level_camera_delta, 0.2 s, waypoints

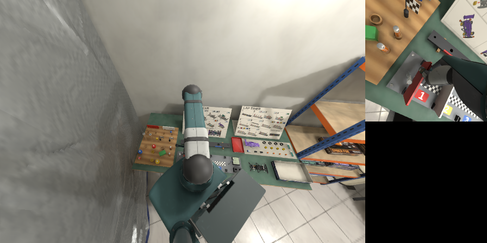R 24 990 363, -15 80 -58, 20 60 78, 0, tips 41 67 109, 20 46 120, 4 48 120. Base. Camera 1053, 0 81 59, 100 0 0

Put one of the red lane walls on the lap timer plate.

R500506502500500500500t495501500i500500500m501500500
